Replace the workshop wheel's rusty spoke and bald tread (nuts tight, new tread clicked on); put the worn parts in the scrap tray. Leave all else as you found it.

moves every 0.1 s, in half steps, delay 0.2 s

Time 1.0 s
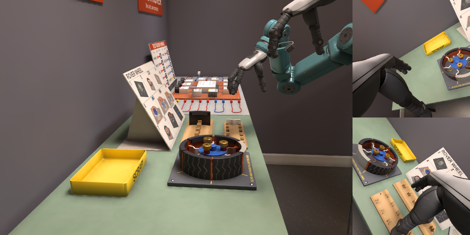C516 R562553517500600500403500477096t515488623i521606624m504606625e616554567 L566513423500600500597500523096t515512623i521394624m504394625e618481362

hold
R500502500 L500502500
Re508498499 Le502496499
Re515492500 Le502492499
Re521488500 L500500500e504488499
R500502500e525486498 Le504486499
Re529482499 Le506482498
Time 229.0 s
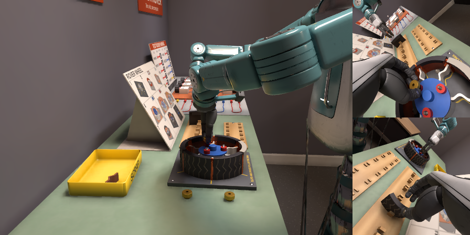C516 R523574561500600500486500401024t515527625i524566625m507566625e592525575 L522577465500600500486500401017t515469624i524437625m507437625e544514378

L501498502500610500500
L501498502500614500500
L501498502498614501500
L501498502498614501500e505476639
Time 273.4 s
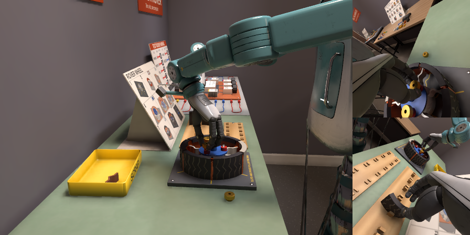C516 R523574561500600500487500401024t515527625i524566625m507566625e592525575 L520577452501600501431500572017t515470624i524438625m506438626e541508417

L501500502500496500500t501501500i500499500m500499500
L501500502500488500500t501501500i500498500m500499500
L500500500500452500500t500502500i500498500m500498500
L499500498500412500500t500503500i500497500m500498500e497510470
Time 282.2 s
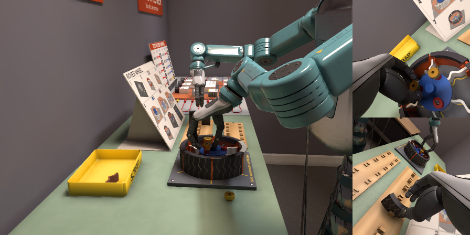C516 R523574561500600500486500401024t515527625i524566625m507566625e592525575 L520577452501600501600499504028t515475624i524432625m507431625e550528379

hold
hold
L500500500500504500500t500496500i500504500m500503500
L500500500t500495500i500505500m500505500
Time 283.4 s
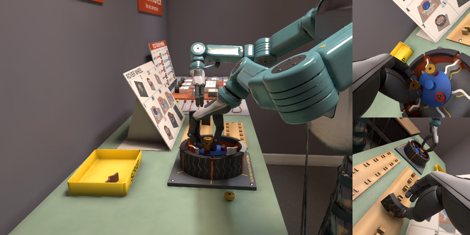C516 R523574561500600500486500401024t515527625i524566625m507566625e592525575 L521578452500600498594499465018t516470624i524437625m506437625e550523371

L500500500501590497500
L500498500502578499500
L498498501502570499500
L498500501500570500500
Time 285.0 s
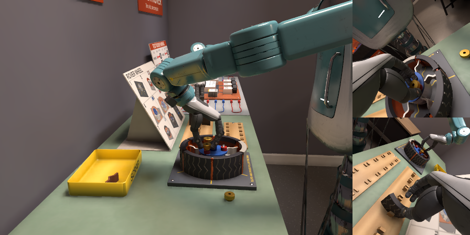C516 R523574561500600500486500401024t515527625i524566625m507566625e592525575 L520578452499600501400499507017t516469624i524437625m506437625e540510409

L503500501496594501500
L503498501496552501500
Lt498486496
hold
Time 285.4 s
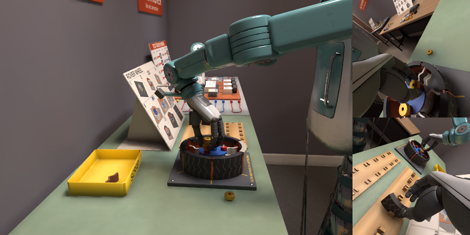C516 R523574561500600500487500401024t515527625i524566625m507566625e592525575 L520578452500600501426499567017t516469624i524437625m506437625e541507417

hold
L502500499500498500500t500492498i499505499m500503499
Lt501499500i500501500m500501500
L501500502500496500500t501501500i500499500m500499500
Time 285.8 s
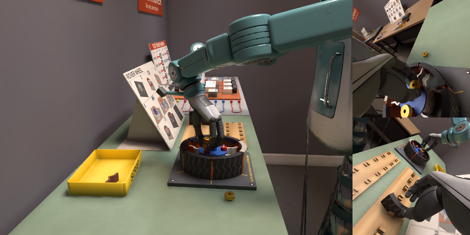C516 R523574561500600500486500401024t515527625i524566625m507566625e592525575 L520578452500600501431499572017t515469624i524437625m506437625e541507417

L501500502500488500500t500501500i500498500m500498500
L500500500500450500500t500501500i500497500m500498500
L499500498500412500500t500502500i500497500m500497500
L499500498499392498500t500503500i500497500
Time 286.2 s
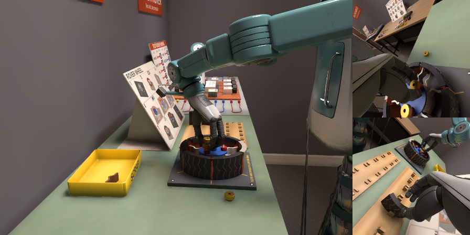C516 R523574561500600500486500401024t515527625i524566625m507566625e592525575 L520578453500600501428499569020t516471625i524435626m506436625e541507417

L499500498500388500500e493514425
L499502498500386500500m500499500
L499500498500386500500
L501500497502386499500e510510379
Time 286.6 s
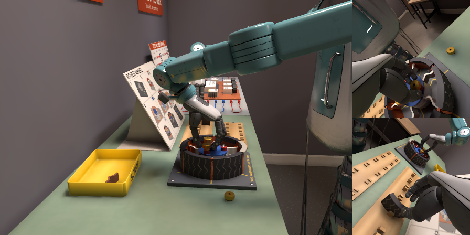C516 R523574561500600500486500401024t515527625i524566625m507566625e592525575 L520578452499600500400499505026t516474625i524432626m506433625e540511407

L502500499502388499500m500498501
L502500499502388499500t500501500m500499500
L500500500503390501500e529492400
L500500500503400501500
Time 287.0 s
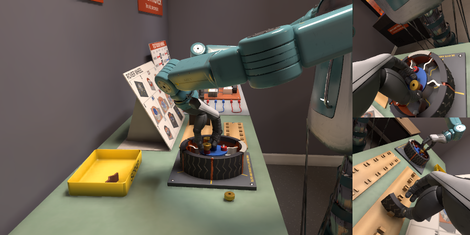C516 R523574561500600500486500401024t515527625i524566625m507566625e592525575 L520578452500600499436499423027t516474625i524432626m506432625e544513378

L502500499502414499500i500498500
L504502501502422499500
L504502501502424499500i500497500
L503502501501424497500
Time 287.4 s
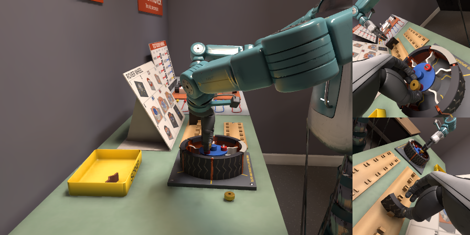C516 R523574561500600500486500401024t515527625i524566625m507566625e592525575 L520577452499600499493499400027t515475625i524433625m506432625e547510367

L501500502499422498500i500499500
L500500500500412500500i500501500
L498498501501400502500
L496498501501392502500
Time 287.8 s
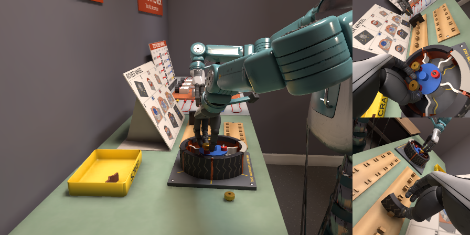C516 R523574561500600500486500401024t515527625i524566625m507566625e592525575 L521578452501600499553498415028t515475625i524431625m506432625e551514363

L496500501501388502500
L498500501499386503500
L500500500498390501500e495550596
L503500501498426501500
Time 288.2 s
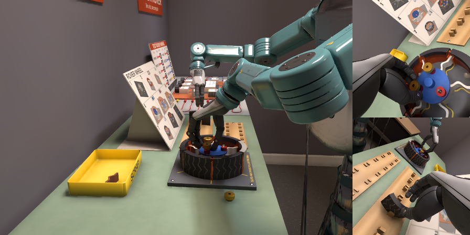C516 R523574561500600500486500401024t515527625i524566625m507566625e592525575 L521578452501600500594499467028t515475625i524432625m506432625e552524371

hold
L501502497498494501500
hold
hold
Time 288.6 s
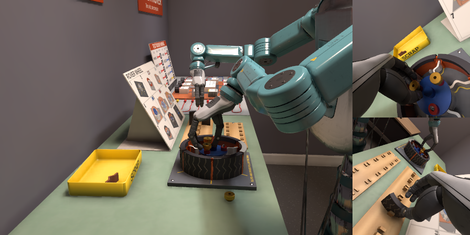C516 R523574562500600500486500401024t515527625i524566625m507566625e592525575 L521577452500600500598500520028t515475625i524432625m506432625e551531384

L500500500497502499500t500495500i500505500m500504500
L498500501497504499500
L498500501500504500500t500495500i500505500m500504500
L500500500500512500500t500498500i500505500m500505500
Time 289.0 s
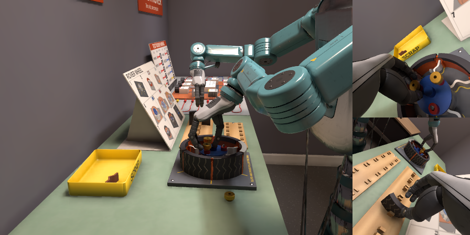C516 R523574562500600500486500401024t515527625i524566625m507566625e592525575 L521578452500600500598500520026t515474625i524433625m506433625e551531384

L500500500500548500500t500500499i500502500
L500500500500588500500t500495498m500501499e500458422
L502500499500610500500t500489497i499504498m500503498
L502500499500614500500t500483496i499506498m500505498
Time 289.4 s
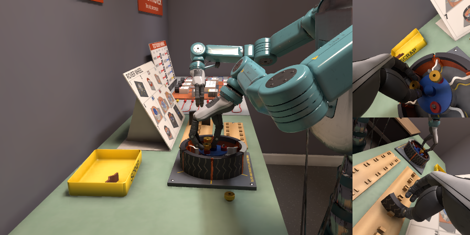C516 R523574562500600500486500401024t515527625i524566625m507566625e592525575 L520578452500600499600500504020t516472625i524437626m506437626e551530380

L502500499501612497500t500484496i499507498m500506498
L500500500501610497500i499508498e486426464
L500500500502596499500m500507497
L498498501502580499500
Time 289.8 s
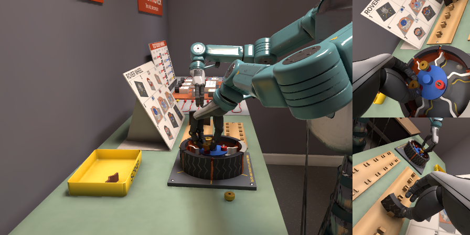C516 R523574561500600500486500401024t515527625i524566625m507566625e592525575 L521578452500600498573499431017t516469624i524437625m506437625e552519365

L498498501501574497500
L498498501500576500500
L498498501500578500500e491524532
L498500501500580500500
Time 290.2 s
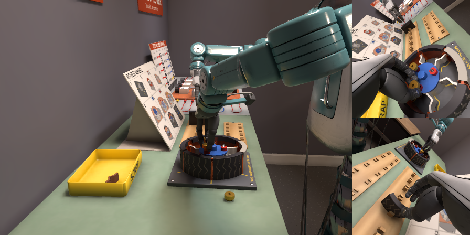C516 R523574561500600500486500401024t515527625i524566625m507566625e592525575 L521578452500600499518499402016t515469624i524438625m506437625e547507365

L499500503502592499500
L501500502500606500500
L501498502499612498500
L501498502497614499500
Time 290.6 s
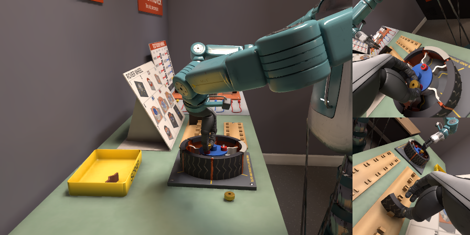C516 R523574561500600500486500401024t515527625i524566625m507566625e592525575 L520578452499600500460499408016t516469624i525438626m506437625e545512373

L501500502498616501500
L501500502498616501500e490480621
L501498502498614501500
L501498502498614501500
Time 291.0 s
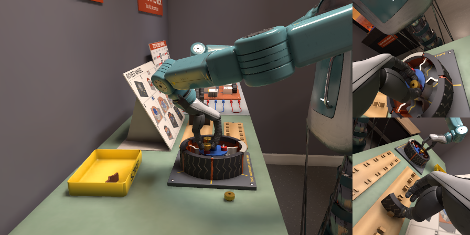C516 R523574561500600500486500401024t515527625i524566625m507566625e592525575 L520578452499600501406500466016t516469624i525438626m506437625e540513396

L503498501498616501500e507484573
L503498501496610501500
L503498501496574501500
hold
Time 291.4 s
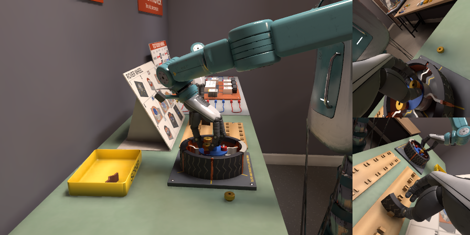C516 R523574561500600500487500401024t515527625i524566625m507566625e592525575 L520578452500600502411499546016t516469624i525437626m506437625e541509414

hold
L502498499497502499500
hold
hold
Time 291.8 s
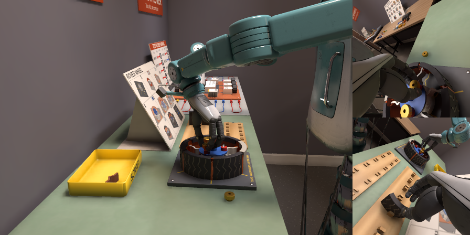C516 R523574561500600500486500401024t515527625i524566625m507566625e592525575 L520578452500600501431499572016t516469624i525437626m506437625e541508417

L502500499500498500500t499492498i499505499m500503499
L502500499501496502500t500499500i500501500m500501500
L502498499500494500500t500501500i500499500m500499500
L500500500500488500500t500501500i500498500m500498500
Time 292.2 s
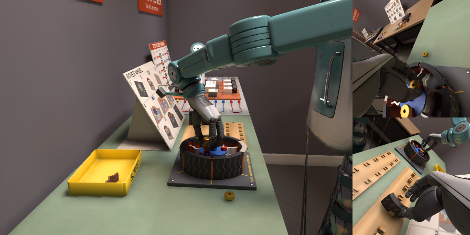C516 R523574561500600500486500401024t515527625i524566625m507566625e592525575 L520578452501600501431500572017t516469624i525437626m506437625e541508418

L501500502500452500500t500501500i500497500m500497500
L500500500500412500500t500502500i500497500m500497500e495510470
L499500498500392500500t500504500i500496500
L499500498500388500500
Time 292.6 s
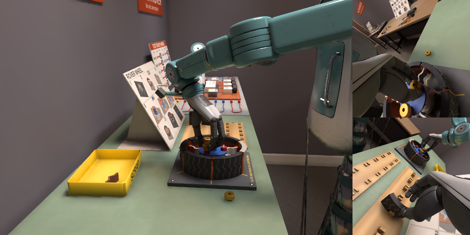C516 R523574562500600500486500401024t515527625i524566625m507566625e592525575 L521578453500600501420499560021t516471625i525435626m506435625e541509417

L499500498500386500500m500499500e496512403
L499500498500386500500t499500500i499500500
L499500503502386499500e511506383
L501502502502386499500
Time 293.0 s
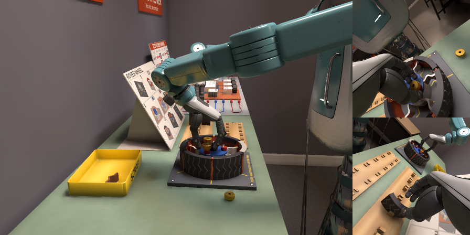C516 R523574561500600500487500401024t515527625i524566625m507566625e592525575 L520578452499600499403499474029t516475625i525431626m507432625e540512396

L502500499503386501500
L502498499503390501500e529490400
L502500499502402499500i500497500
L501500502502416499500
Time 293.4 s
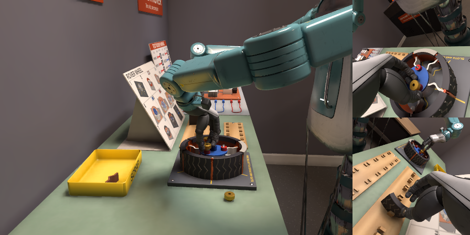C516 R523574561500600500486500401024t515527625i524566625m507566625e592525575 L520578452499600499445498417027t515475625i524434625m506432625e543512378

L503502501502424499500i501496500
L503502501502426499500i501495501
L503502501502426499500i501495501
L501500502500426500500i500498500
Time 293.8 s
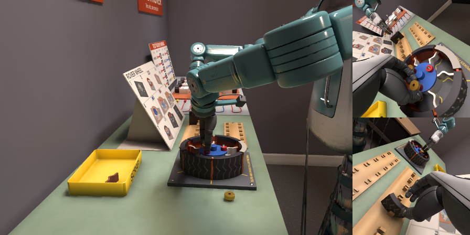C516 R523574561500600500486500401024t515527625i524566625m507566625e592525575 L520578452499600499513499401027t515475625i524433625m506432625e548508364

L500500500500416500500i500501500
L498500501501404502500
L496498501501394502500m500499500
L496498501501388502500i499501500
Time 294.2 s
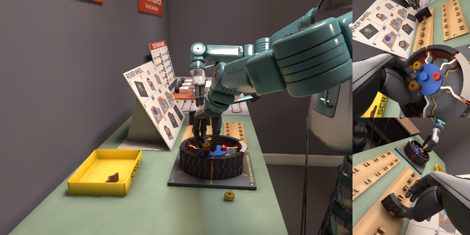C516 R523574561500600500486500401024t515527625i524566625m507566625e592525575 L521578452500600499558499418029t515475625i524430625m506432625e550513363

L498500501501384502500
L500500500498386501500e493550597
L500500500498418501500
L500500500498462501500
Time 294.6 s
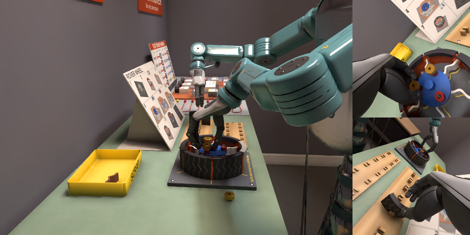C516 R523574561500600500486500401024t515527625i524566625m507566625e592525575 L521578452500600500599500483028t515475625i524431626m506432625e551526374

hold
hold
hold
L500500500498502501500t500495500i500505500m500503500
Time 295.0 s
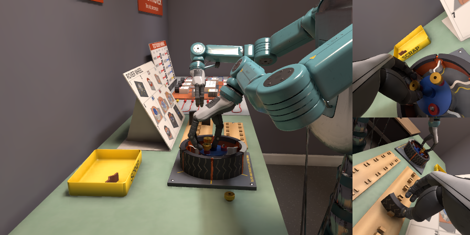C516 R523574561500600500486500401024t515527625i524566625m507566625e592525575 L521578452500600500598500521028t515475625i523431626m506431625e551530384

L500500500498504501500t500494500i500506500m500504500
L500500500500506500500t500494500i500506500m500505501
L500500500500512500500t500499499i500506499m500505500
L500500500500548500500i500501500m500505500
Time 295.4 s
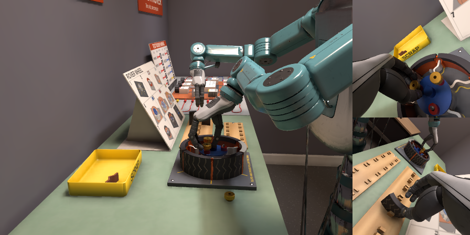C516 R523574561500600500486500401024t515527625i524566625m507566625e592525575 L521578452500600499598500519022t515471625i523435626m506434625e550530384

L500502500499588498500t500494498i500503499m500501499e500460422
L502500499499610498500t500487497i499504498m500503498
L502500499500614500500t500483496i499507498m500505498e506442420
L502500499502612499500m500506498
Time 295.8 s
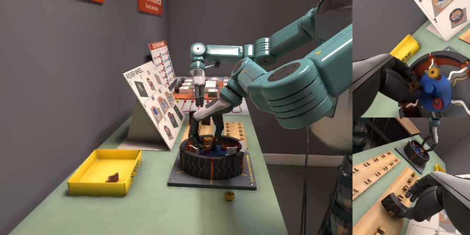C516 R523574561500600500487500401024t515527625i524566625m507566625e592525575 L521578452500600499597499475019t516471624i524437626m506437626e551523371

L502500499501608497500i499508498e489428466
L499500498501594497500t501486496m500507497
L497500499502578499500
L497500499502570499500
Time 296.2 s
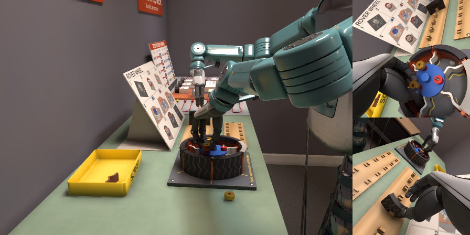C516 R523574561500600500486500401024t515527625i524566625m507566625e592525575 L521578452500600498550499414017t515469624i524438626m506436626e549510363

L498500501500570500500
L496500501500572500500
L498500501500576500500e495540535
L499500503500586500500
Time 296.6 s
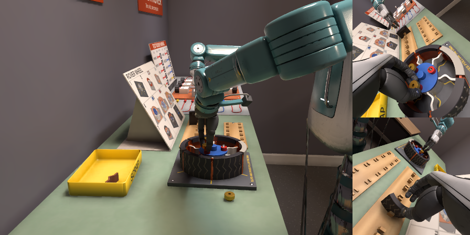C516 R523574561500600500486500401024t515527625i524566625m507566625e592525575 L521578452499600499507499400017t516469624i524438626m506437625e547506366

L501500502499602498500
L501500502499612498500
L501500502500614500500
L501500502498614501500e480490620
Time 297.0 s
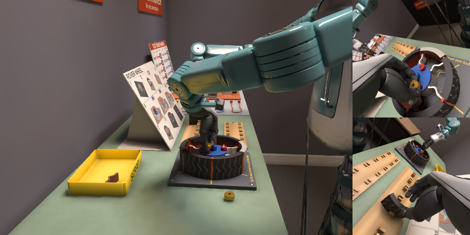C516 R523574561500600500487500401024t515527625i524566625m507566625e592525575 L520578452499600500448500415017t517469625i524437626m506437625e544512377

L501500502498616501500e487478624
L501500502498616501500
L501498502498616501500
L501500502496614501500e509486581
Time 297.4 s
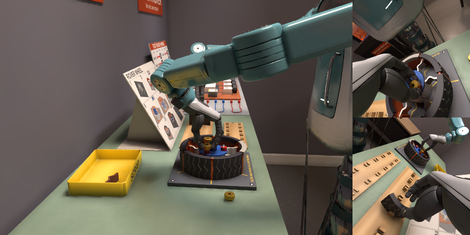C516 R523574561500600500487500401024t515527625i524566625m507566625e592525575 L520578452500600502402500480017t517469625i524437626m506437625e540511400

L503500501496614501500
L503498501496586501500
L503498501497542499500
hold
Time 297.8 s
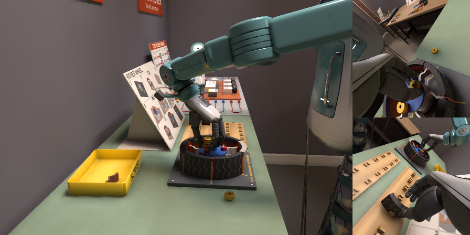C516 R523574561500600500487500401024t515527625i524566625m507566625e592525575 L520578452500600502419499558017t517469625i524437626m506437625e541508416

L503500501498502501500
Lt498486496m500506498
Lt499490497i499506498m500504498
L503498501500498500500t500497500i500502500m500501500
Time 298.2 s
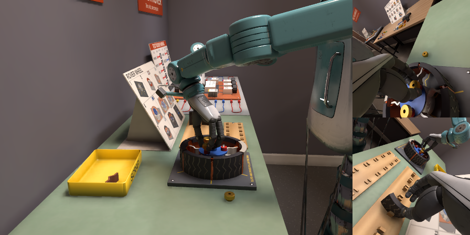C516 R523574561500600500486500401024t515527625i524566625m507566625e592525575 L520578452500600501431500572017t517469625i524437626m506437625e541508418

L503500501500496500500t500501500i500499500m500499500
L501500502500496500500t500501500i500498500m500499500
L500500500500486500500t500502500i500498500m500498500
L500500500500448500500t500502500i500498500m500497500
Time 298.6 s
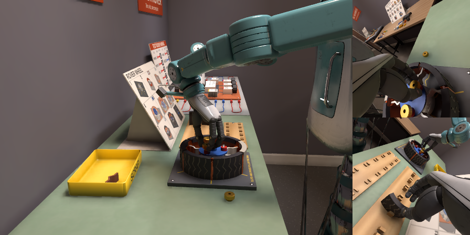C516 R523574561500600500486500401024t515527625i524566625m507566625e592525575 L520578452500600501430500571019t517470625i525437626m506436625e541508418

L499500498500408500500t500504500i500496500m500496500
L499500498500390500500m500498500
L499500498500388500500i499498500e491512419
L499500498500388500500t499501500
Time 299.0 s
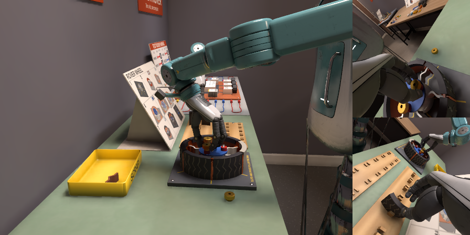C516 R523574562500600500486500401024t515527625i524566625m507566625e592525575 L520578453500600501406500533026t517474625i525433626m506432625e541511411

L499500498502386499500
L499500504503386501500e513510382
L497500509503386501500
L494500514503384503500
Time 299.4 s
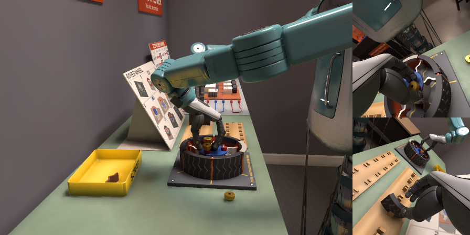C516 R523573561500600500487500401024t515527625i524566625m507566625e592525575 L521578450500600499411499454030t516475625i524431626m509429626e541513388

L499504504502388499500e528492403
L502500499503402501500i500497500
L502500499503414501500
L501502502502420499500i500495500m500499500
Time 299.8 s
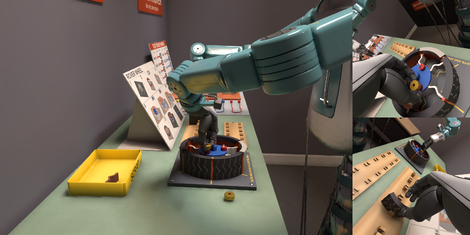C516 R523574562500600499486499401024t515527625i524566625m507566625e592525575 L520578452499600499464499407026t516475625i524434625m506433625e545513373

L503502501502424499500e516502472
L504500501502426499500i501497501
L503500501500420500500i500501500
L500500500500410500500
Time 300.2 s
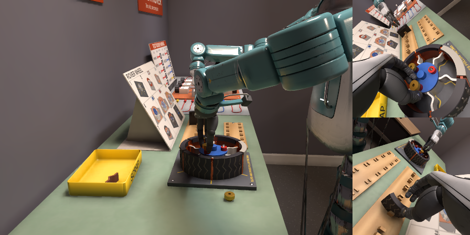C516 R523574562500600500486500401024t515527625i524566625m507566625e592525575 L521578452499600499522499402029t516475625i524431625m506432625e549510364

L496498501501400502500
L496498501501392502500t499499499
L498500501501388502500e495558571
L498500501498386501500
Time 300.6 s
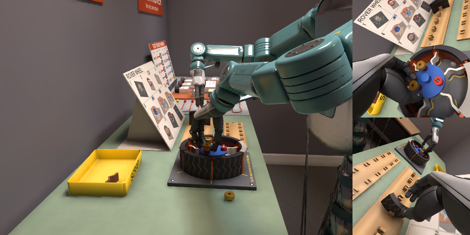C516 R523574561500600500486500401024t515527625i524566625m507566625e592525575 L521578452501600499575499434029t516475625i524431625m506432625e552519365

L498500501498392501500
L503500501498430501500
hold
hold
